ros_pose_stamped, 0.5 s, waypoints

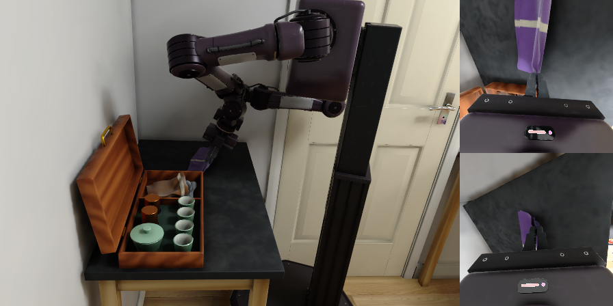R 403 -122 63, 37 7 -93, -91 -16 -38, 3. L 368 79 63, 36 6 -93, -91 -16 -37, 3. Base. Camera -9 1132 600, 25 -87 -41, -95 -30 6
right_pose: {position: {x: 0.4033, y: -0.1221, z: 0.0635}, orientation: {x: -0.751, y: 0.632, z: -0.123, w: 0.149}}
right_gripper: {position: 0.0031}
left_pose: {position: {x: 0.3678, y: 0.0788, z: 0.0633}, orientation: {x: -0.753, y: 0.631, z: -0.122, w: 0.143}}
left_gripper: {position: 0.0026}
base: {forward: 0.0000, left: 0.0000, turn_left: 0.000}

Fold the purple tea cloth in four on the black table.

right_pose: {position: {x: 0.3744, y: -0.1273, z: 0.0387}, orientation: {x: -0.746, y: 0.628, z: -0.140, w: 0.173}}
right_gripper: {position: 0.0050}
left_pose: {position: {x: 0.3388, y: 0.0740, z: 0.0383}, orientation: {x: -0.748, y: 0.626, z: -0.144, w: 0.166}}
left_gripper: {position: 0.0038}
base: {forward: 0.0001, left: 0.0000, turn_left: -0.001}
